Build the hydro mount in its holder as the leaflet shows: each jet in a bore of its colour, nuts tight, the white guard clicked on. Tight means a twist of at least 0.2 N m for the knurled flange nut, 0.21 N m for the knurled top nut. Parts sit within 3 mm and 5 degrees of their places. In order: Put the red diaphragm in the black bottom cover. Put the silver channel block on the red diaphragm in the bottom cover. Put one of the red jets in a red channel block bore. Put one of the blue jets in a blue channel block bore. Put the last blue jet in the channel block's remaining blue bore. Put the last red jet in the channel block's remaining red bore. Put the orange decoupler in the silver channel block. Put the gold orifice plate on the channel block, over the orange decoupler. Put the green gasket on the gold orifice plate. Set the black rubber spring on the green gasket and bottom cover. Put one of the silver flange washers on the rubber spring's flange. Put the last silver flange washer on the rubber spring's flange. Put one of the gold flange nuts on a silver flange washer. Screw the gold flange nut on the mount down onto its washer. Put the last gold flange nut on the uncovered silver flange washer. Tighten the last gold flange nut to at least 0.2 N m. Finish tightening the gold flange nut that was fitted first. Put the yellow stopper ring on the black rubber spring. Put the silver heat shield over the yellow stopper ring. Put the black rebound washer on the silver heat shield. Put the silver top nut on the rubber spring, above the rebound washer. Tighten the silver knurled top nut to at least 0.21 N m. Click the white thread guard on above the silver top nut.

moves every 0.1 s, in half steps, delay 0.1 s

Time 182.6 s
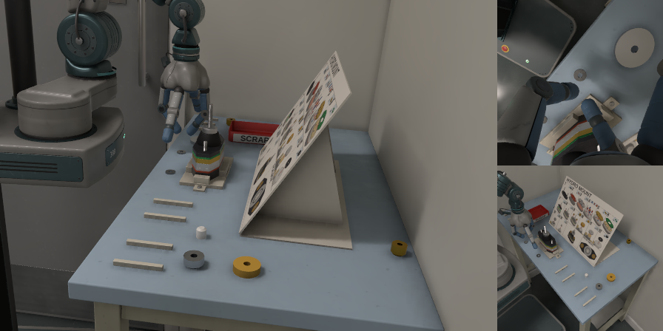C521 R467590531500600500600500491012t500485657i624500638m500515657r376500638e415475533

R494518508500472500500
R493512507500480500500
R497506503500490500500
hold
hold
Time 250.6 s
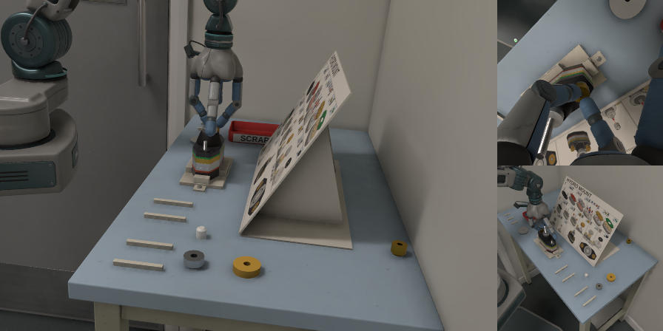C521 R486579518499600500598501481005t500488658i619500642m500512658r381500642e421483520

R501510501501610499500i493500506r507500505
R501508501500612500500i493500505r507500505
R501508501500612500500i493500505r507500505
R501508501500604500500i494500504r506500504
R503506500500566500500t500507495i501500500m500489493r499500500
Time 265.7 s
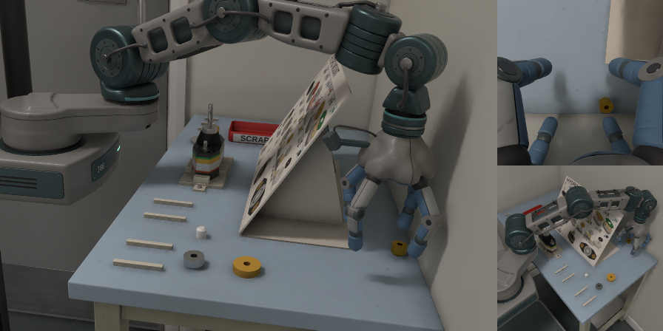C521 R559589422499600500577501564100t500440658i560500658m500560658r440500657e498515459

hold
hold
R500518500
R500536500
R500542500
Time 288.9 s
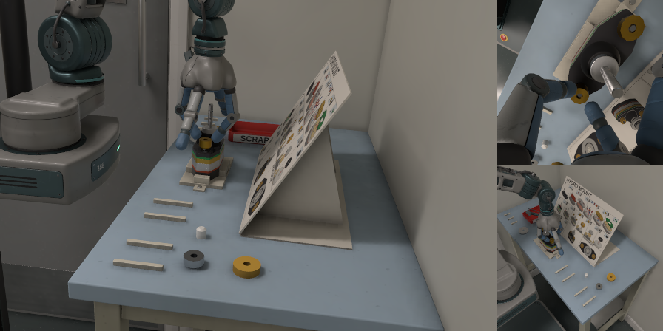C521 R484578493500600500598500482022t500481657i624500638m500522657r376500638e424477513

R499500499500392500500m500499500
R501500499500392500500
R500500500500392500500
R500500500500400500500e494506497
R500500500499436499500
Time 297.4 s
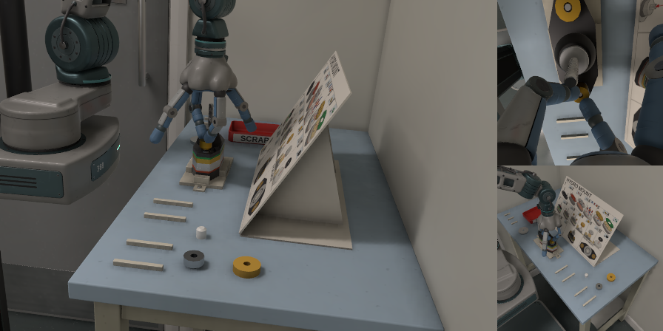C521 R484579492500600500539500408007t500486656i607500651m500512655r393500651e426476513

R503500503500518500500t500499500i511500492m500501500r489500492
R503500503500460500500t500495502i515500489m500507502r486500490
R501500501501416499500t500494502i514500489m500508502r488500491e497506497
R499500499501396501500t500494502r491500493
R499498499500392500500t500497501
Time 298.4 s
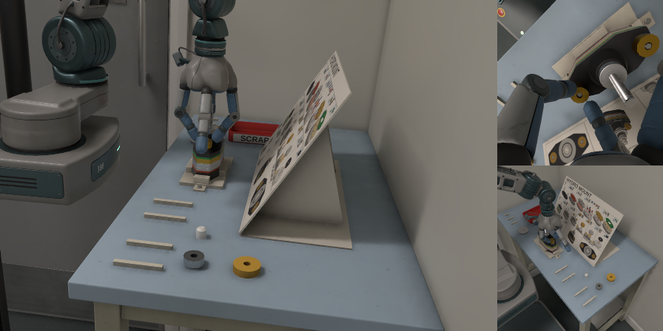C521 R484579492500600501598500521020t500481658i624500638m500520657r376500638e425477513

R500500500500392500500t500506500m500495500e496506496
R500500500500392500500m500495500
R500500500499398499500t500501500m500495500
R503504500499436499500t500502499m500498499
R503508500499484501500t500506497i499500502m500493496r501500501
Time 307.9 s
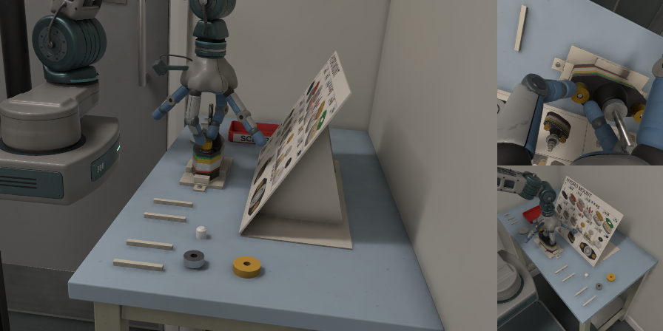C521 R484579493500600500546500589020t500480657i624500638m500520657r376500638e425478512

R501500499
hold
hold
R500502500t500505500m500496500
R499506501500508500500
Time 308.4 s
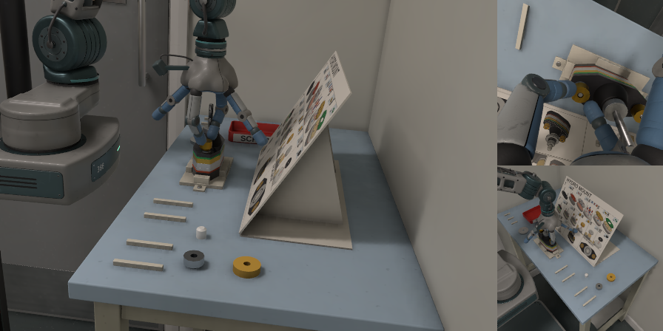C521 R484579492500600500546500589019t500481658i624500638m500519657r376500638e425478512

R497504500500544500500t500505500m500496500
R499502501501584501500t500502499m500499499
R499504501501604501500t500505497i498500502m500493496r501500501
R500504500500608500500i495500504m500492496r503500503
R501502501500610500500i495500505m500493497r505500504
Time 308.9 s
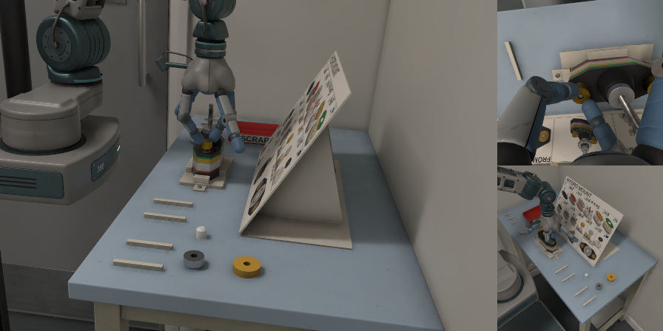C521 R484579492500600500592500539010t500485657i622500640m500515656r377500639e425477512

R501502501500610500500t500504498i494500505r505500504
R500504500503610500500t500503499i493500505m500495498r505500504
R500504500501610499500t500504498i494500505m500494497r507500505
R501504501500610500500t500505498i493500505m500493496r507500505
R501504501500610500500t500506497i493500505m500491495r507500505
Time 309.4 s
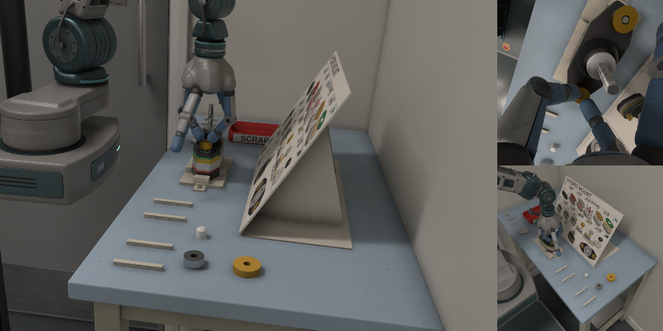C521 R484579492500600500583500444007t500487656i613500647m500513655r386500646e426477513

R501504501501608499500m500490495r507500505
R501504501501602499500t500507497i496500503r506500504
R501502501500566500500t500504498i502500499m500494497r499500500
R501498501500518500500t500498500i510500493m500501500r490500493
R503498500500460500500t500494502i509500493m500506502r487500490
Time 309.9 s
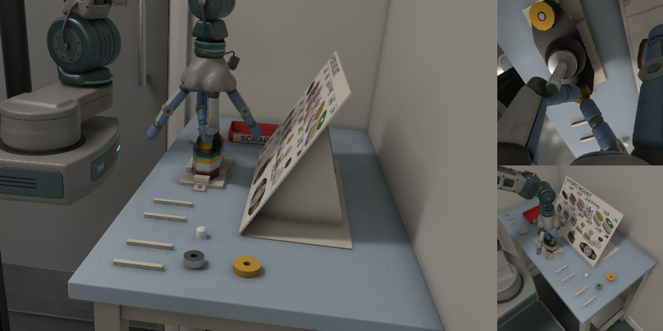C521 R484579492500600500529500404007t500487656i610500650m500513655r390500650e426476513

R500500500501416499500t500493502i513500489m500507502r487500490
R500500500500396500500r493500493
R500500500500392500500m500503501r496500496e496504496
R500500500500390500500r498500498
R497500500500392500500
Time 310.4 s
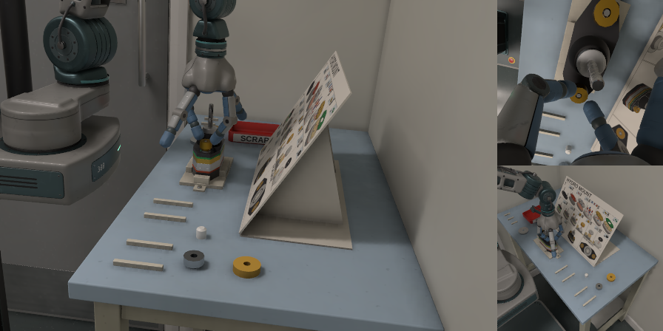C521 R484579493500600500589500454020t500480658i624500638m500520657r377500639e425477513

R501500499500392500500
R503500500499392501500
R500500500500392500500
R500500500500392500500t500505500m500495500
R500500500500392500500
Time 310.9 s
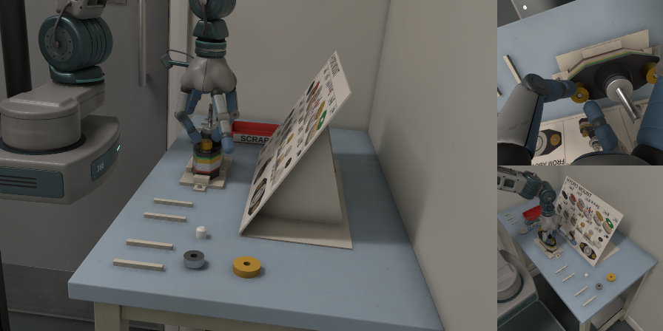C521 R484579492500600501582500557019t500481658i624500638m500519658r376500638e425477512

R500500500500400500500t500505500m500495500
R500502500500436500500t500499500m500495500
R500506500499482499500t500499500m500495500e497506497
R500506500499540499500t500498500m500494500
R499506499500586500500m500494500
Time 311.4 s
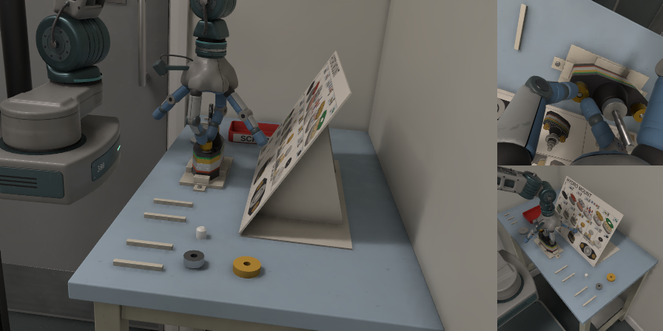C521 R484579493500600500549500587011t500483658i624500638m500513658r376500638e425477512

R500508497500608503500m500493499
R497508497500612503500t500502499m500496498
R497508497500612500500t500508497i497500503m500491495r503500503
R496508499500612500500t500511495i493500506m500485491r506500506
R497508500501612501500t500511495m500483490r507500506
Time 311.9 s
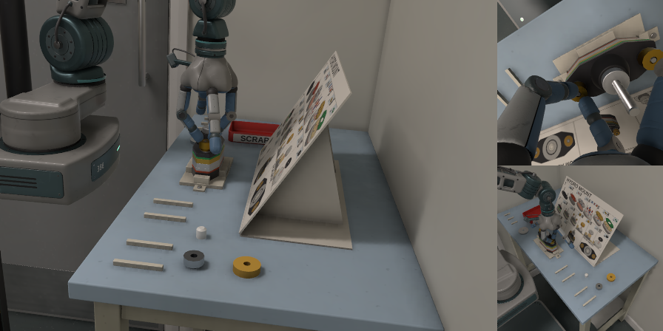C521 R484579492501600500600499501006t500484657i622500640m500510657r378500640e425477513

R497508500501612501500i493500505m500484491r507500506
R499508501501610501500i493500505r507500505
R499508501501610501500i493500505r507500505
R499506501501610501500i493500505r507500505
R499506504500604500500i494500504m500485491r506500504
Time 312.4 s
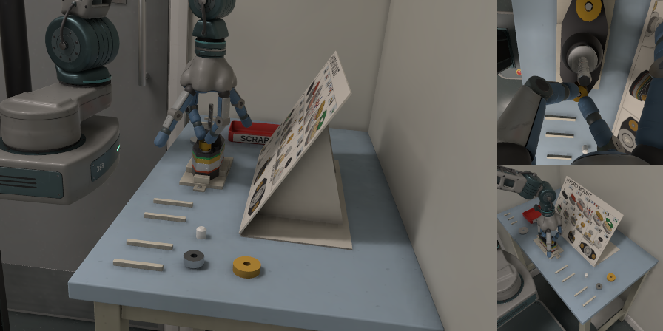C521 R484579492500600500556500417006t500484657i611500648m500510657r388500648e426476513

R499504504500568500500t500507497i501500500m500490494r499500500
R500502503501520501500t500501499i509500493m500501498r491500493
R500502503501462501500t500496501i514500489m500508500r486500489
R501502501501416499500t500495501m500509500r488500490
R500500500501396499500t500494501i507500494m500510501r494500495e496506496
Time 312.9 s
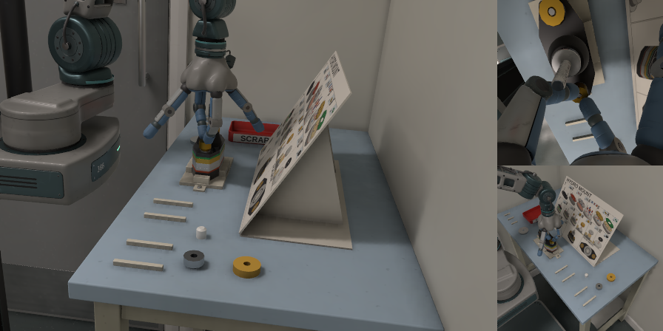C521 R484579493500600500556500417014t500482657i621500641m500515657r379500641e426476513

R500500500500392500500t500497500r497500497
R499500501500392500500t500499500m500502500
R501500499500392500500t500501500m500499500
R501500499499392501500
R499500499499392501500
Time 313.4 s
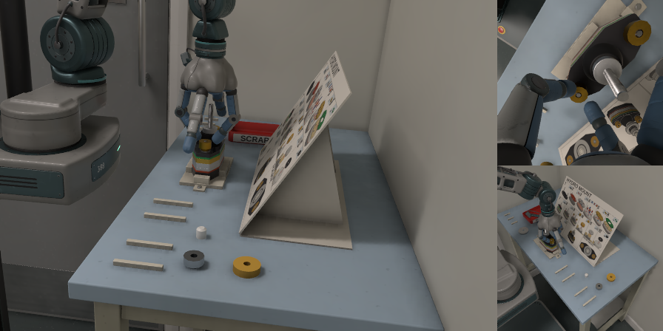C521 R484579492500600500600500501021t500480657i623500638m500520657r376500638e425477512

R499500501500392500500
R500500500500392500500
R500500500500392500500
R500500500500400500500e496506496
R500500500500436500500
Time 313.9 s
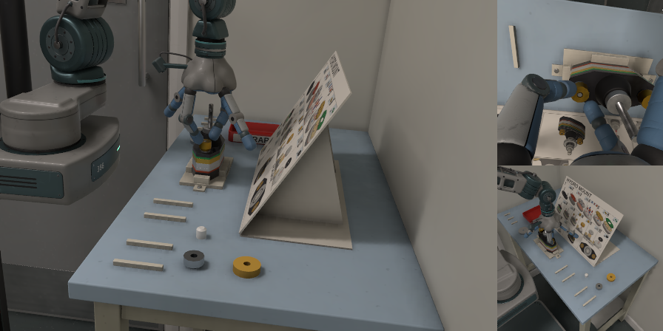C521 R484579492500600501555500583020t500481657i623500638m500520657r376500638e425477512

hold
hold
hold
R500500500500500500500
hold
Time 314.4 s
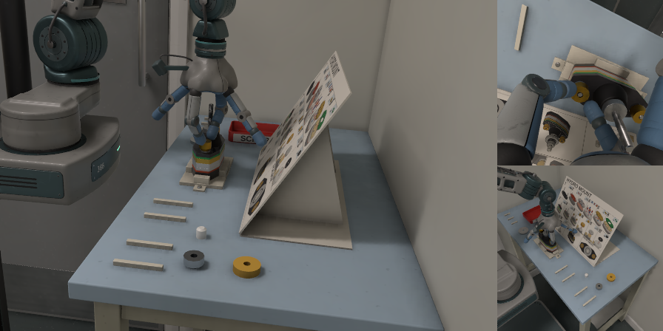C521 R484579493500600500546500589020t500481657i623500638m500520657r376500638e425478512

hold
R499504499t500505500m500495500
R499506499499508499500
R499504499499544499500t500501500m500495500
R499504501500584500500t500502499m500496498
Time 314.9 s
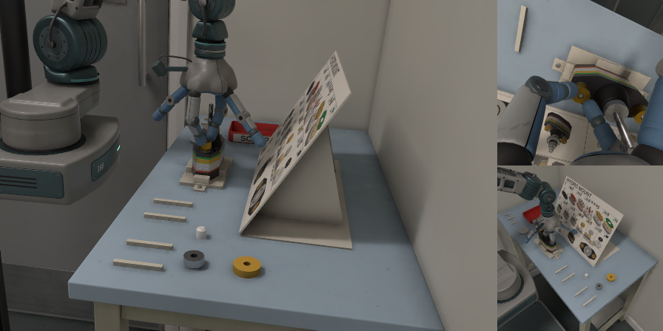C521 R484579492500600500551500586015t500483658i623500638m500518658r376500638e425478512

R499504501501604501500t500505497i496500503m500492495r502500502
R500504500501610501500i495500504r504500504
R499504501500610500500t500506497i495500504m500492496r505500504
R499504501500610500500t500505498i496500503m500494498r505500504
R500504503501608501500t500504499i496500504m500494498r505500504
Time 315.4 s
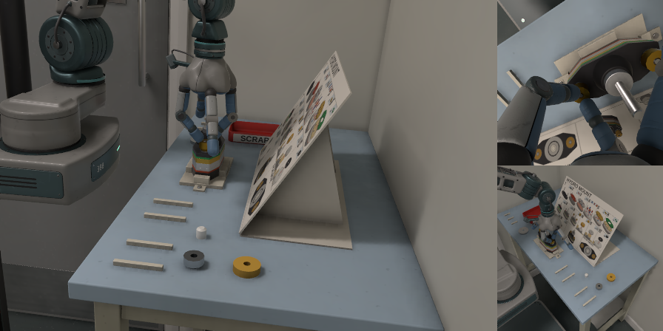C521 R483579492500600499600500510007t500487655i619500642m500513655r380500642e425477513

R501504501501610501500t500505499i495500504m500492497r507500505
R501504501500610500500t500506498i493500505m500491496r507500505
R501504501501610499500t500506497i493500505m500490495r507500505
R501506501501608499500t500507496i493500505m500489494r507500505
R501504501500602500500i494500504r506500504
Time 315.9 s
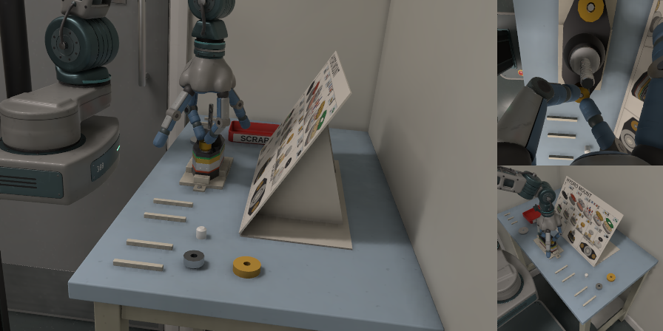C521 R483579492500600500563500422006t500487656i611500648m500512656r389500649e426476513

R501502501500566500500t500504498i500500499m500493496r499500499
R501500501500518500500t500498500i510500492m500501499r489500492
R503500500501460499500t500494501i514500490m500506501r486500490
R503500500501416499500t500493502m500507502r487500489
R500500500500396500500i507500495m500507502e494504497
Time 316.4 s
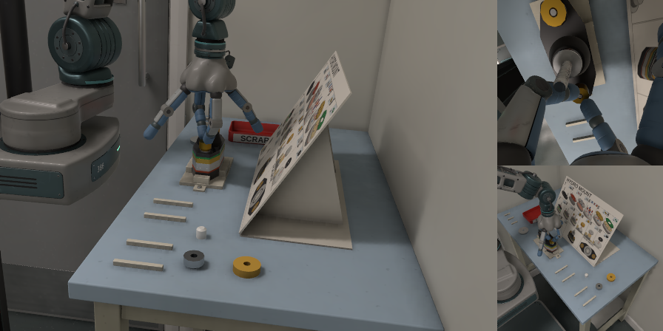C521 R484579492500600500556500417015t500483657i619500642m500516656r380500642e426476513

R500500500500392500500i505500496m500503501
R497500500500392500500r498500498
R501500499500392500500
R500500500500392500500
R499500501500392500500
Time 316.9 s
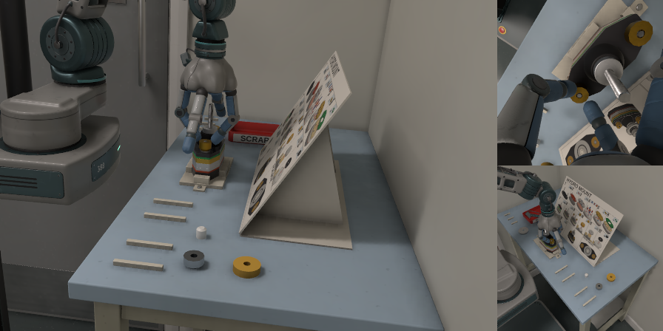C521 R484579492500600501600500502020t500480658i624500638m500520657r376500638e425477512

R500500500500392500500
R501500499500392500500t500505500m500495500
R499500499499392499500
R500500500499400499500t500503500e494506497
R500504500499436501500t500499500m500495500
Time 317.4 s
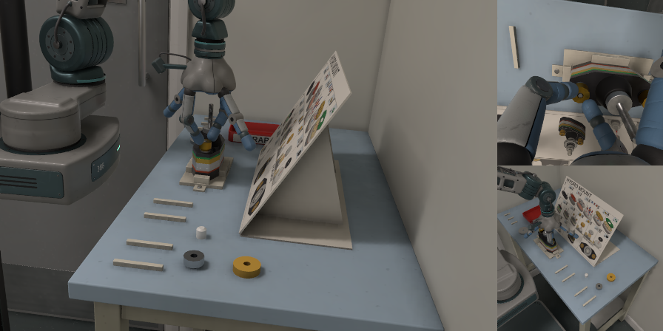C521 R484579492500600500555500583012t500484658i624500638m500516657r376500638e425477512

R500506500499482501500m500495500
R500506500500540500500t500498500m500495500
R499506499500586500500m500495500
R500506497500608500500m500494500
R500506497499612501500
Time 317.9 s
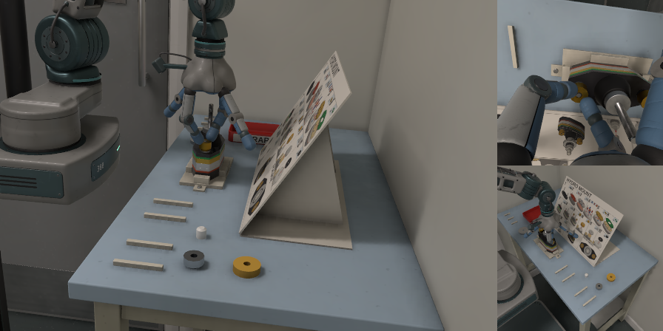C521 R484579493500600500582500557011t500482658i624500638m500512658r376500638e425477512

R497506497499612501500t500503499m500496498
R494508497501612501500t500507497i498500501m500490494r502500501
R494508497501612501500t500511495i495500505m500485491r505500505
R496506499501612501500t500510495i493500506m500483490r507500506
R497506500501612501500i493500505m500484491r507500505
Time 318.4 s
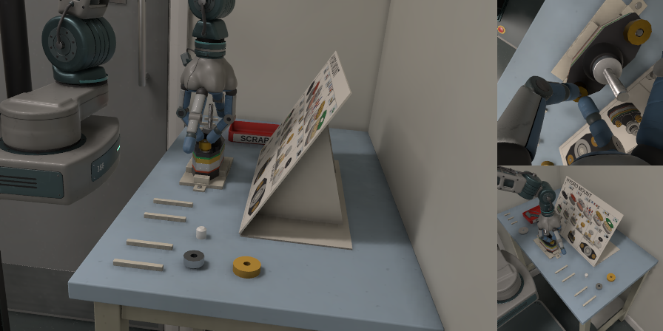C521 R484579492501600500593499462005t500485656i620500642m500510657r380500642e425477513

R497506500501610501500i493500505r507500505
R497506503501610501500i493500505r507500505
R497506503501604501500i494500504r506500504
R497504503501568501500t500506497i499500501m500490494r501500501
R499502504501520501500t500500499i508500494m500501498r492500494
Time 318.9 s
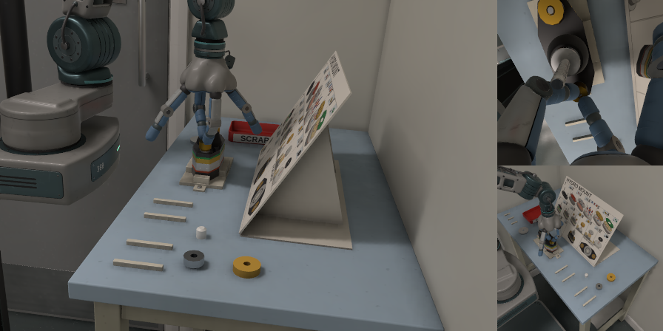C521 R484579492500600500531500405005t500485656i611500648m500510657r389500648e426476513

R499502504501462501500t500496501i513500490m500509500r489500491
R500500503500418500500t500494501m500510500r489500491
R500500500500396500500t500495502m500510501e496506496
R501500499500392500500
R497500500500392500500m500502500
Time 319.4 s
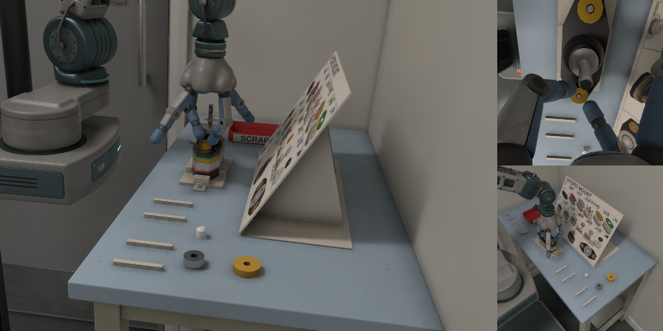C521 R483579492500600500584500445022t500480658i624500639m500521657r376500638e425477512

R501500499500392500500m500499500
R500502500500392500500
R500500500500392500500
R500500500500392500500
R500500500500392500500
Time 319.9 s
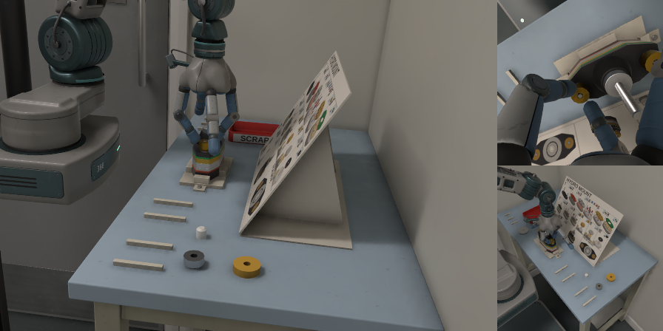C521 R484579492500600501592500540021t500480658i624500638m500520657r376500638e425477512

R500500500500392500500
R500500500499398499500
R500500500499436499500
R500500500499476501500
hold
